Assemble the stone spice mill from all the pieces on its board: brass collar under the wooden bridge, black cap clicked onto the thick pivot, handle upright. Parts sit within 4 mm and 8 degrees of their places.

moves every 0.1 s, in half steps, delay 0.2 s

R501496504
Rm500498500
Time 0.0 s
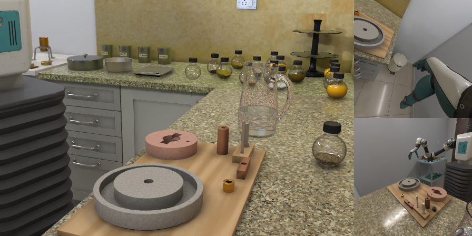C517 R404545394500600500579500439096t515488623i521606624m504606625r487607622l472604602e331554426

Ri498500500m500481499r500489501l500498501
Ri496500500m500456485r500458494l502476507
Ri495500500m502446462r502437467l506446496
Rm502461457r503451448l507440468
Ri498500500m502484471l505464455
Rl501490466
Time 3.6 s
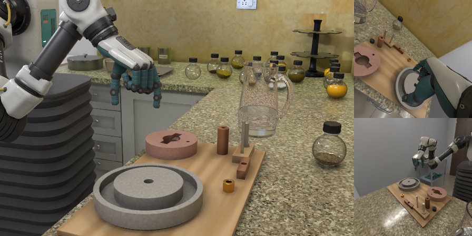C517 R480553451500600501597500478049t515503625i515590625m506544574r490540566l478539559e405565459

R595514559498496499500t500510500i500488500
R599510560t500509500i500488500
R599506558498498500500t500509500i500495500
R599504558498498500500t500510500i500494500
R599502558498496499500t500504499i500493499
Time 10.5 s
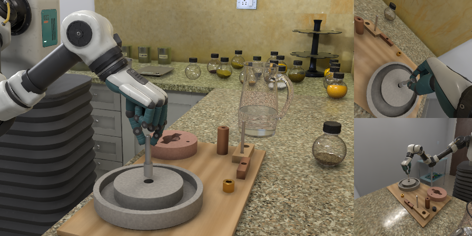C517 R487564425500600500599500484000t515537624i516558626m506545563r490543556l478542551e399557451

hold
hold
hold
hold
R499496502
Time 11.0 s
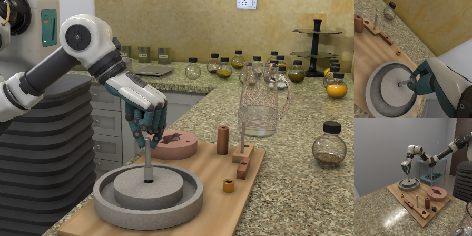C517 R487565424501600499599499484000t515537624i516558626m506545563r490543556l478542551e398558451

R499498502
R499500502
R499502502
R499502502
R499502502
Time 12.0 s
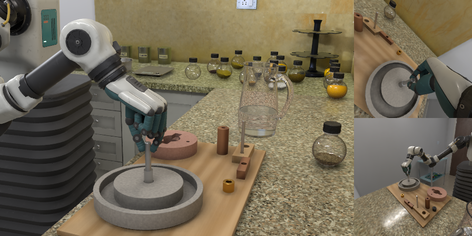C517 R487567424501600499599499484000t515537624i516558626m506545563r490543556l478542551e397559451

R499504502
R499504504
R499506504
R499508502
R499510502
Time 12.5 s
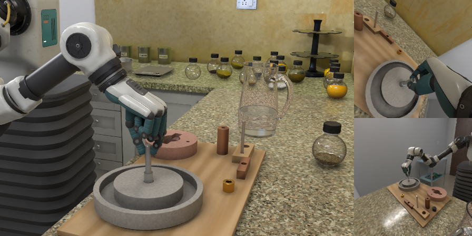C517 R487569424501600499599499484000t515537624i516558626m506545563r490543556l478542551e397559451

R499508502
R499508502
R499510502
R499510502
R499510502
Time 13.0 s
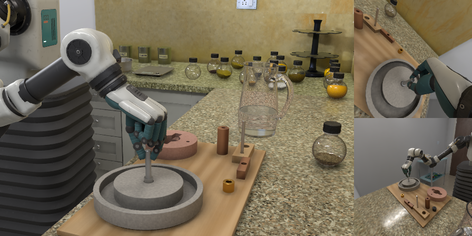C517 R487572424501600499599499484000t515537624i516558626m506545563r490543556l478542551e396560452

R499510502
R499510502
R499496502
hold
hold
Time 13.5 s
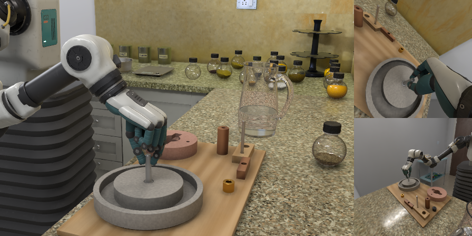C517 R487574424501600499599498484000t515538624i516558626m506545563r490543556l478542551e395561452

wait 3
Rt503512495i502486495
Rt501506498i501493498
R499496502t500499500i500501500
Rt500498500i500503500
Rt500496500i499504500
Ri499504500
Rt500497500i500502500m500500502r500499501l500499501
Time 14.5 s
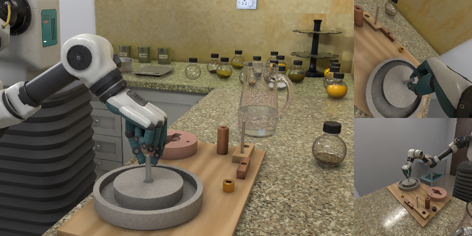C517 R487573424501600499599499484002t515536624i516560626m506545563r490543556l478542551e395561452

Rt500498500r500499502
Rt500498500m500499507r500498506l501498505
R499490502m500497506r500499504l501499503
R499480502m500499506r500499506l501499506
R499468502i499499500m500500505r500499505
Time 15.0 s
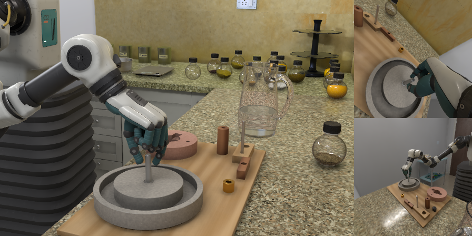C517 R487573424501600499599499484007t515532624i516564626m506544566r490542558l478540553e395561452

R499458504l500499504
R499464502
Rr500500501
R499492502
Rm500500501
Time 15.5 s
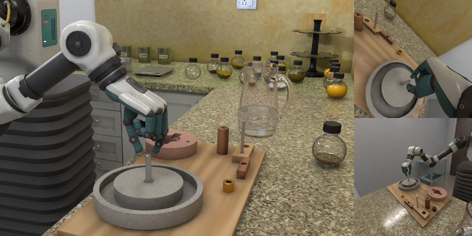C517 R487567424501600499599499484007t515531624i515563626m507543573r490540565l479539559e397559451

hold
Ri500501500
Rt500494501i500508501m499500505
Rt500481503i501521502m498507524
Rt500467501i503532500m498531544
Rt500465498i505530498m498553542
Rt500476496i506521496m500549522
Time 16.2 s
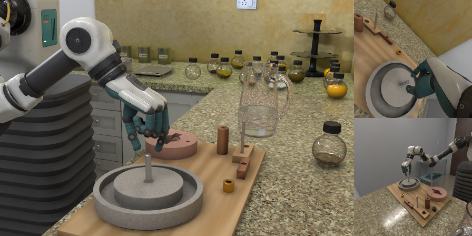C517 R487566424501600499599499484020t515523626i515573627m507544584r490540566l478539560e398558451

Ri506510498m504533505
Rm502515500
hold
hold
hold
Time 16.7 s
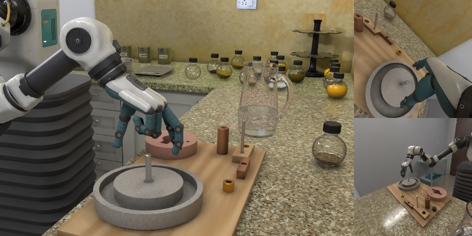C517 R487566424501600499599499484096t515488623i523605625m506604625r490540566l478539560e398558451

R501496504t500502501i500498501m500499500
R516486506500502500500t500517502i500485501m500488500
R536478512500508500500i500486501
R565480523500514500500t500512500i500490500m500489500
R590492532500520500500t500508500i500491500m501488500
R603506535500522500500t500510500i500489500m501488500
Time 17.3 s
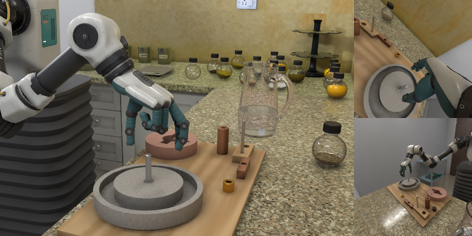C517 R491564425501600499598499481075t515503625i524591626m506595625r490540566l478539560e404559454

R606518536500522500500t500512500i500490500m500488500
R599534534498520500500i500489500m500488500
R592546533498520500500t500509500i500495500m500489500
R578564526498518500500t500502500i500493500m500494500
R563574522500514500500t500503500m500497500
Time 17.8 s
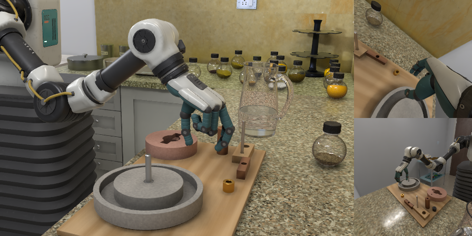C517 R519570434500600500593500462041t515518625i524575626m507574626r490540566l478539560e435558478

R536570512500508500500t500503499i500496499m500498499
R516552506498504499500t501508499i499496499m500496499r500500498l501501498
R503528503498502499500t500501500i500501500m499500500r499500500l501500500
R499508502t500499500i500501500m500501500r500500501
Rl500500501
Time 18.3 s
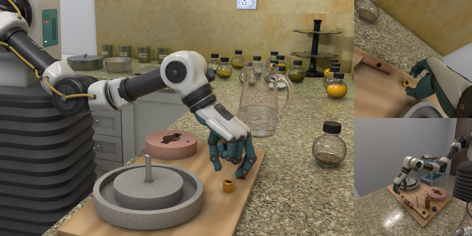C517 R528585437500600500590500456030t515525624i523569625m506569625r490540565l479539559e439558485

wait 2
R498512500
R498528500t500505500i500496500m500496500
R498536500
R499532502i500496500m500496500
R499518502t500504500i500496500m500496500
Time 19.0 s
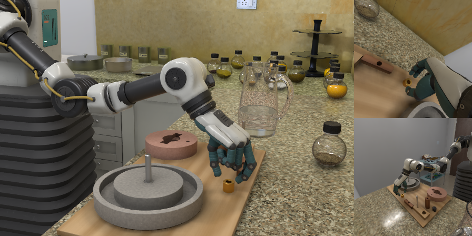C517 R528588437500600500590500456031t515524624i524570625m506570625r490540566l479539560e439559485

Ri500496500m500496500
Rt500504500i500496500m500496500
R499496502t500504500i500495500m500496500
Rt499500500i500499500m500501500
Rt500504498i500498499m500499499r500500499l500500499
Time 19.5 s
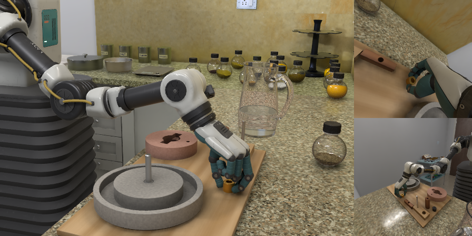C517 R528593437500600500590500456019t515529624i524564625m506564625r490540566l479539560e438560486

Rt501509497i499497498m500497498r500500497l500500498
R499492502t502512497i499495498m500495498l501500497
R499484502r500500497
R496466501t501510498r500500497l501501497
R490444500r500500497
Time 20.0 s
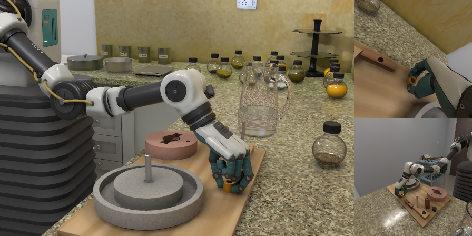C517 R528593437500600500590500456017t515531624i524563625m507563625r490540564l479539558e438560486

R476424495r500500497l500500498
R454412491r500500497l500500498
R432416484
R416424477r499501498l500501498
R405436474
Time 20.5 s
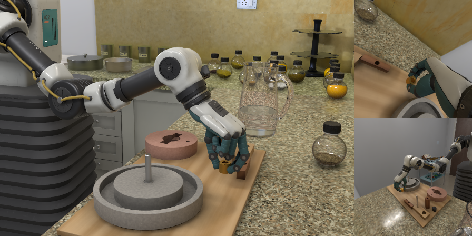C517 R524579435500600500590500456017t515531624i524563625m507563625r491540559l479540554e437559483

R399446473
R397458474r500501498l500501499
R397470474
R412484478
R435500485r500502499
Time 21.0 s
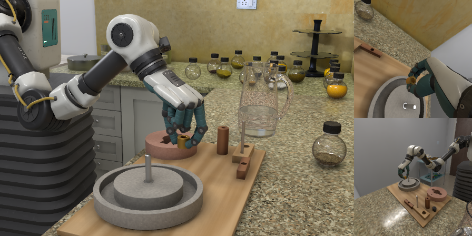C517 R501565429501600499590499456017t515531624i524563625m507563625r490541557l479541552e421563468

R463506493
R483504498
hold
hold
R499498502
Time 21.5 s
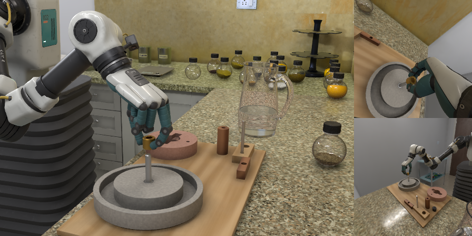C517 R487564425500600500590500456017t515531624i524563625m507563625r490543556l478542551e404563457

R498500500
R498504500
R496506501
R497508503
R499506502
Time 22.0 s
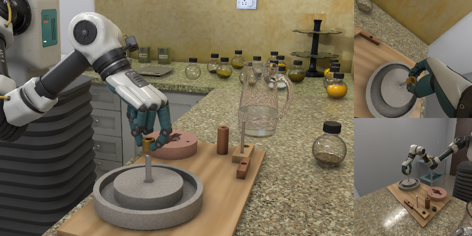C517 R487565424500600500590500456017t515531624i524563625m507563625r490543556l478542551e403563456

R499506502
R499506502
R499508502
R499506502
R499506502
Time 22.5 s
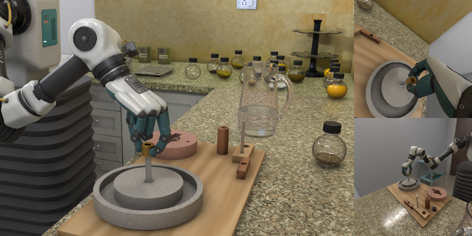C517 R487568424500600500590500456017t515531624i524563625m507563625r490543556l478542551e402564457

R499502502
hold
hold
R499512502
R499528502
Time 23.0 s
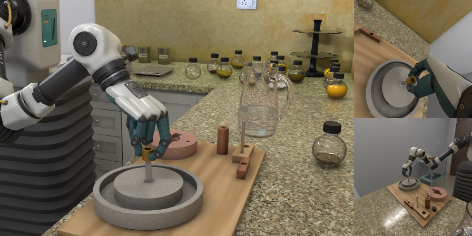C517 R487570424500600500590500456017t515531624i524563625m507563625r490543556l478542551e401564457

R499542502
R499542502
R499540502
R499530502
R499516504
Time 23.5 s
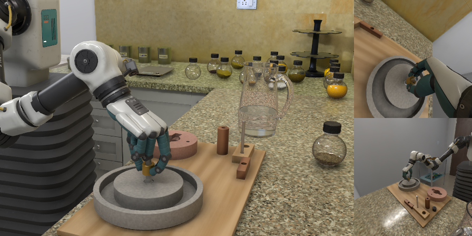C517 R487579424500600500590500456017t515531624i524563625m507563625r490543556l478542551e399567459

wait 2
Rt501505499i499497500m500498500
R499496502t501500500i500499500m500499500
R499488502t500498500i500502500m500502500
R499478502t500496500i500504500m500504500
R500456502t500496500i500504500m500504500
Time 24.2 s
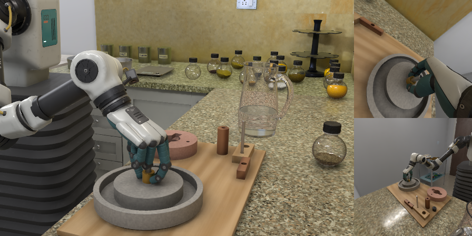C517 R487582424500600500590500456019t515530624i524563625m507563625r490543556l478542551e398569460

R499436502
R499424504t500498500m500502500r500499502l500498504
R501426512t500495500i500505500m500505500r500498506l500499503
R513444544500500502500t500484500i500516500m500516500r500498504l501499506
R525466578r500498506l501499504
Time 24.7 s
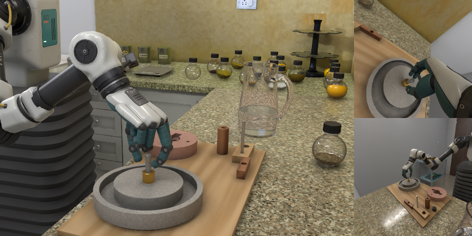C517 R487571425500600500590500456027t515526624i524568625m507568625r490543556l478541552e400565457

R533486603501500504500r500499505l501499504
R535496609503500505500l500500502
R533502611504500509500r500500502l500500501
R535506609504500509500
R535512609505500511500
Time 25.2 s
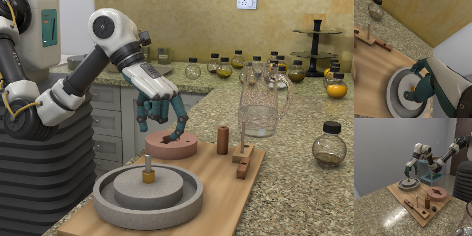C517 R493564443498600501590502456058t515510624i524583625m507584625r490540565l479539559e418570472

R534516607505500513500
R534520605508500515500
R533526603508500515500
R532536597508500515500
R530542587506500515500
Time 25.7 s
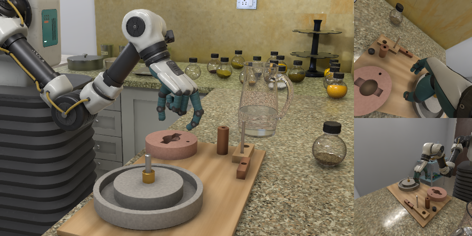C517 R501568469488599506589513456059t515509624i524583625m507584625r490540566l479539559e434571502

R519544561505500511500
R511538536504500507500
R501524514
hold
hold
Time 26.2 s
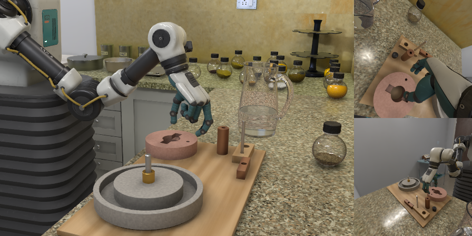C517 R507578487477597511587525457059t515509624i524583625m507584625r490540566l479539559e437569518

hold
hold
R500510502
R500526500
R498536499
R498538500t500505500i500495500m500495500
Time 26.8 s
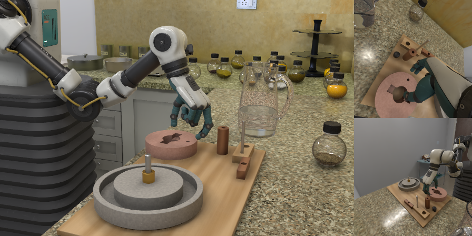C517 R507580488477597511587525457059t515509624i524583625m507584625r490540566l479539559e437570518

R499534502
R499530502t500505500i500495500m500495500
R499516502t500504500i500495500m500495500
Rt500504500i500495500m500495500
Rt500504500i500495500m500495500
